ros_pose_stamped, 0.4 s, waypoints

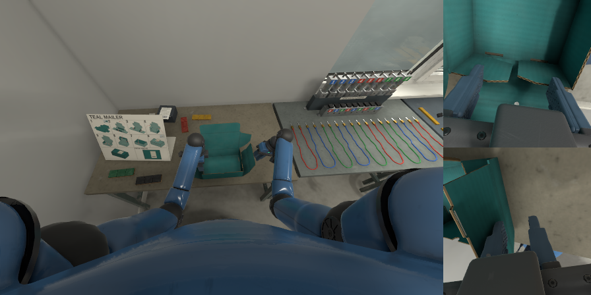R 487 -227 96, -1 47 -88, 2 -88 -47, 30. L 485 84 85, 2 0 -100, -100 3 -2, 84. Base. Camera 95 -5 858, 53 -4 -85, -7 -100 0
right_pose: {position: {x: 0.4875, y: -0.2268, z: 0.0964}, orientation: {x: -0.970, y: -0.008, z: 0.002, w: 0.244}}
right_gripper: {position: 0.0303}
left_pose: {position: {x: 0.4855, y: 0.0843, z: 0.0851}, orientation: {x: -0.695, y: 0.719, z: -0.008, w: 0.006}}
left_gripper: {position: 0.0838}
base: {forward: 0.0000, left: 0.0000, turn_left: 0.000}

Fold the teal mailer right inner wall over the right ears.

right_pose: {position: {x: 0.4884, y: -0.1731, z: 0.1089}, orientation: {x: -0.948, y: -0.008, z: 0.003, w: 0.318}}
right_gripper: {position: 0.0304}
left_pose: {position: {x: 0.4851, y: 0.0849, z: 0.0761}, orientation: {x: -0.695, y: 0.719, z: -0.001, w: -0.001}}
left_gripper: {position: 0.0843}
base: {forward: -0.0001, left: 0.0000, turn_left: 0.000}
